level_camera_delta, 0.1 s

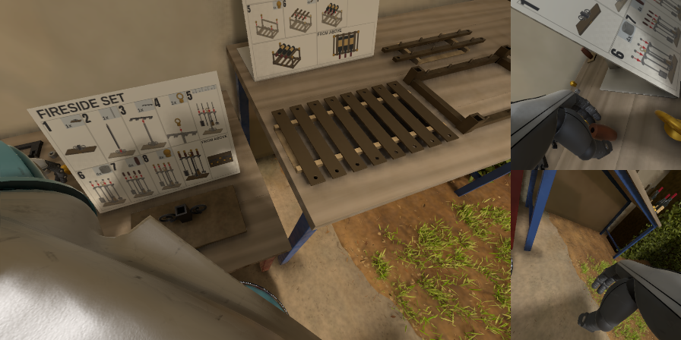R 335 683 -322, 0 100 0, 55 0 84, 50, tips 15 14 125, 21 80 125, 4 79 125. L -570 529 264, -10 99 -6, -20 -8 -98, 41, tips 15 -19 124, 21 -75 126, 4 -75 125. Base. Head 33 59. Camera 1203, 0 85 52, 100 0 0

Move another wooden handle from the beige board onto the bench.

R500500500500500500501t500500500i500500500m500500500 L500469500500500500500t500500500i500500500m500500500
